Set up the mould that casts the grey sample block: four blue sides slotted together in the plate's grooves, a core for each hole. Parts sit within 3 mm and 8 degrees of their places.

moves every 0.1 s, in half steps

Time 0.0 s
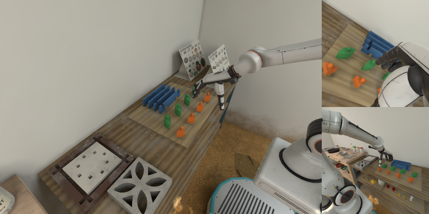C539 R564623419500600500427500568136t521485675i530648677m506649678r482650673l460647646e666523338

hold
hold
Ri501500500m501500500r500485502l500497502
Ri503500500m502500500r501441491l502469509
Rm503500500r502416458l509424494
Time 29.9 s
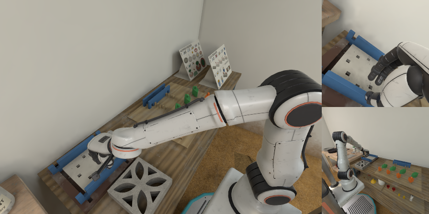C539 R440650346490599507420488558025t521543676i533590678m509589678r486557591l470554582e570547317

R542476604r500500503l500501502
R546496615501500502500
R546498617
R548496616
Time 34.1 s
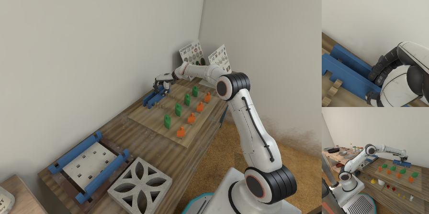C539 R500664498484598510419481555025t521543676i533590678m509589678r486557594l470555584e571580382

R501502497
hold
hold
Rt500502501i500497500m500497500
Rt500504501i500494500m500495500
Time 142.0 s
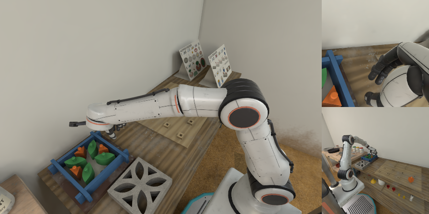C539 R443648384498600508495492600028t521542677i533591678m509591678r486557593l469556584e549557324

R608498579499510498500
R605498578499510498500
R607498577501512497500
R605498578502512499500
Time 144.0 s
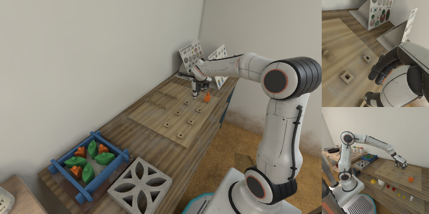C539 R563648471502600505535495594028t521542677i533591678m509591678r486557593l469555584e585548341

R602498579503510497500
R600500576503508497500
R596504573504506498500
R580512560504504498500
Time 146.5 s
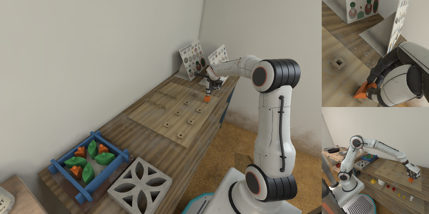C539 R590659492503600506540493591008t521551677i533581678m509581679r486557593l469555584e589556360

Rt500500499i500495500
Ri500501500
Rt501506499i500499499m500497499r500500499l501500499
Rt501510497i499498498m500496498r500500496l501501496
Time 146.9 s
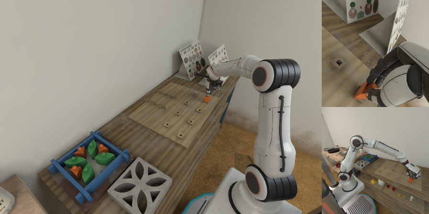C539 R590659492503600506540493591009t521551676i534580678m509582678r486557593l470555584e589556360

R499494498t501508498i499497499m500496499
R499472498t500508498i499496499r500500496l501501496
R498442496m499496499r500500496l501501497
R490412487500494500500m499495498r500500496l501501497
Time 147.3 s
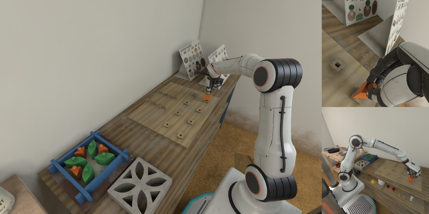C539 R589653492503600506540493591006t522553676i534579678m509581678r486557588l470557579e589555358

R475398474498486501500t501508498r500501496l500501497
R448414449497472499500t501510497i499495498r500501496l500501497
R423442427497458497500t501511496m500494497r500501496l500501497
R411470415495448498500i499494498r499501496l500501497
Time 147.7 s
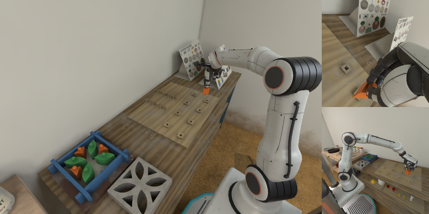C539 R579636482504600506521493598005t522553676i533579677m509580678r486558583l470558575e589549344

R410488413494444501500l500501497
R410500411494442501500r499502498
R409500414495440502500
R409498414495440502500
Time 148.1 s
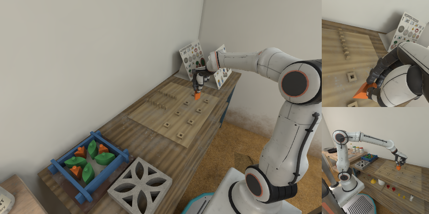C539 R558634463504600505477496597005t522553676i534578677m509580677r486559580l469559572e590545331

R410498413493440503500r500502499
R408500412493440503500
R408500412493440503500
R406500413494440505500
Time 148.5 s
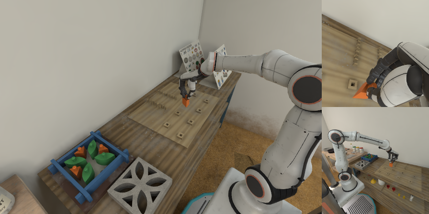C539 R538634444503600503437500578005t522553676i534578677m509580677r486561580l469559572e591544324

R409500414494440505500
R410500413494442505500
R408500412494442505500
R409500414493440503500
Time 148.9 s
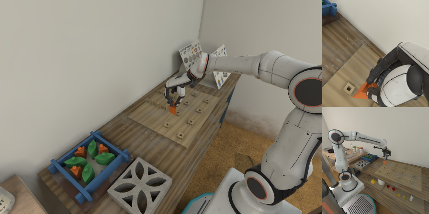C539 R517634425501600501409500542005t522553676i534578677m509580677r486561580l469559572e590544323

R409500416493440503500
R409500414494440505500
R409500414494442505500
R409500416494442505500
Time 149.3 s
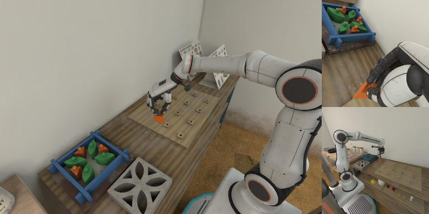C539 R497634407500600499400500498005t522553676i534578677m509580677r486561580l469559572e585545329

R411500415494442505500
R411500415494442505500
R409500414496442506500
R409500414496440506500
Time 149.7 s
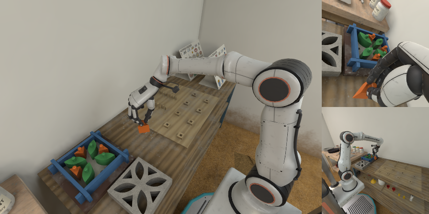C539 R476634388499600497411498454005t522553676i534578677m509580677r486561580l469559572e574549336

R410500413494440505500
R411500415494442505500
R409500414496444506500
R408500412496450506500
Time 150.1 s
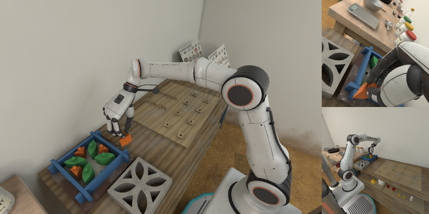C539 R456634370498600495440495420005t522553676i534578677m509580677r486561580l469559572e556557342

R407502410496458506500
R411504415497472503500
R423506427499486503500
R454504457t500511497
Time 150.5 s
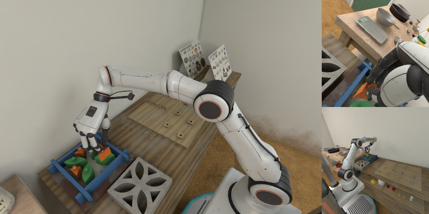C539 R436635351498600494460493408005t522553676i534578677m509580677r486561580l469559572e539568342

hold
R503498503
hold
R503498501
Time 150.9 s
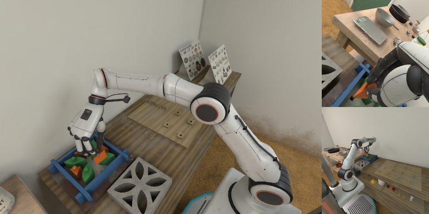C539 R434636349497600493460492409005t522553676i534578677m509580677r486561580l469559572e538569341

hold
R505496502
R506496504
hold
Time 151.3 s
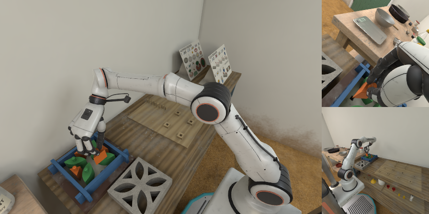C539 R434636350497600493460492409005t522553676i534578677m509580677r486561580l469559572e538569341

hold
hold
R492512488
R482522480
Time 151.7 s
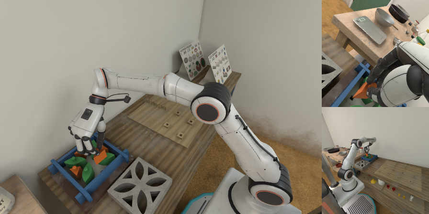C539 R433636349496600493460492409005t522553676i534578677m509580677r486561580l469559572e538569341

R486516484
hold
R503496501
hold
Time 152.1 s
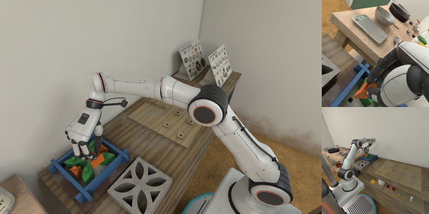C539 R431639347497600493460492409005t522553676i534578677m509580677r486561580l469559572e536570341

R502502499500498500500
R504516500500492500500
R504534500500488500500
R503550501502492499500
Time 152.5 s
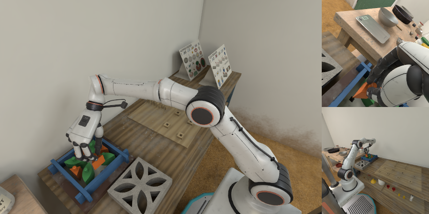C539 R431643347497600493465492407005t522553676i534578677m509580677r486561580l469559572e534572341

R503554501
R504550500
R504546500
R502536499
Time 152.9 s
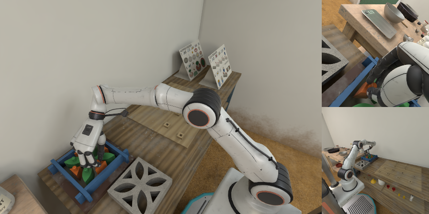C539 R432655347498600494466493406005t522553676i534578677m509580677r486561580l469559572e533574342

R502526499500500500500
R503512501
R503502501
hold
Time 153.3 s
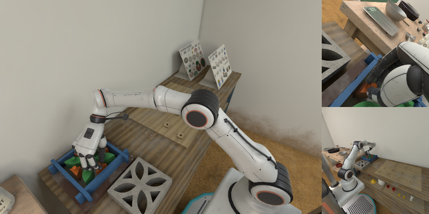C539 R432659347498600493466493406005t522553676i534578677m509580677r486561580l469559572e532575342

hold
Rt499508498i499496499m500495498
Rt500503499i500499499m500498499
Rt500499500i500501500m500501500
Rt500499500i500502500m500502500
Rt500498500i500502500m500502500
Rt500498500i500502500m500502500
Rt500494500i500507500m500506500r500499502l500499502
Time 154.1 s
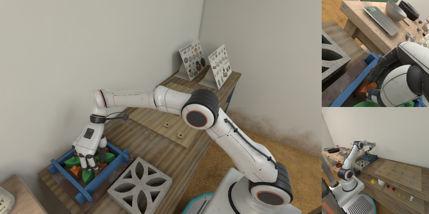C539 R432659347498600494466493406010t521550676i534581677m509583677r486561580l469559572e532575342

Rt500489500i500513500m500512500r500500505
Rt500487500i500515500m500513500r500498505l501497507
Rr500497509l501498505
Rl501497505
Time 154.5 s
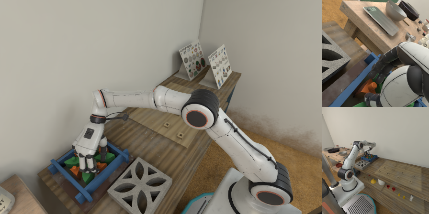C539 R432659347498600493466493406036t522538676i534596677m509596677r486559586l469556578e532575342

Rt500497500r500499507l501498504
R503494501r500500503l501499504
R503478501t500498501r500500503
R503456501t500498501l500501502
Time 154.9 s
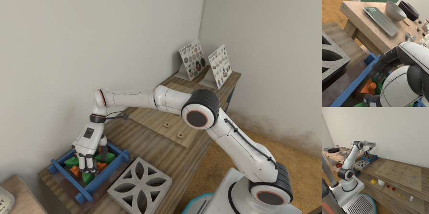C539 R431657347498600494466493406040t521536676i534597677m509597677r486557593l470555583e532575342

R504432498502500499500t500500501l500501502
R504416498504500500500t500501500
R501406497506500499500
R501410497507500497500
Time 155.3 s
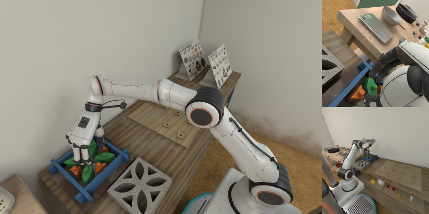C539 R432640347498600496466496406040t521536677i534597677m509597677r486557594l470556585e534572340

R502424499507500497500
R504444498
R504470498
R503490501
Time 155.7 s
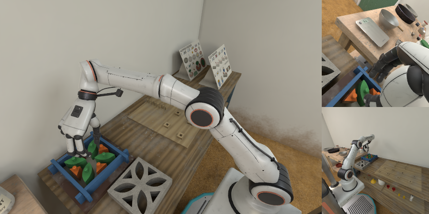C539 R432628347499600500465500406040t522536677i534597677m509597677r486557594l470556585e534572340

hold
hold
R504498498
hold
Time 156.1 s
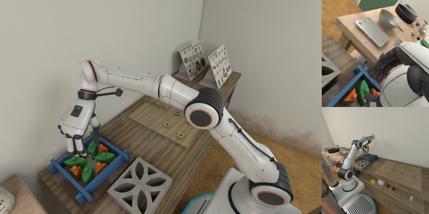C539 R431628347500600500466500406040t522536677i534597677m509597677r486557594l470556585e534572340

hold
hold
hold
hold
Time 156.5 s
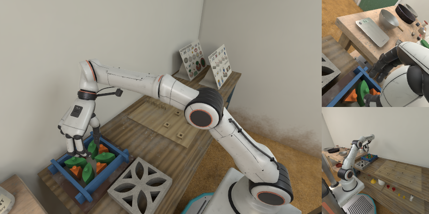C539 R431628347500600500466500406040t522536677i534597677m509597677r486557594l470556585e534572340

hold
hold
hold
hold
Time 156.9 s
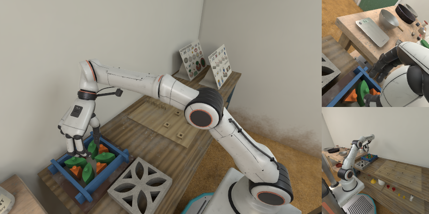C539 R431628347500600500466500406040t522536677i534597677m509597677r486557594l470556585e534572340

done
